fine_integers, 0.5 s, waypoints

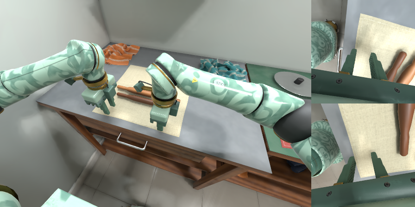R 450 74 808, -1 0 -100, 100 0 -1, 36. L 449 287 812, 0 0 -100, 100 -1 0, 30. Base. Head 18 50. Camera 225 24 1188, 61 20 -77, 31 -95 0
45035,7366,80793,-22156,-22254,98,3586,44921,28696,81230,22277,22113,18,3018,0,0,0,3158,8719

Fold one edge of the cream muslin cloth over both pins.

45289,7322,79676,-22152,-22258,95,3586,45334,28692,80003,22279,22113,18,3618,0,-1,0,3155,8716
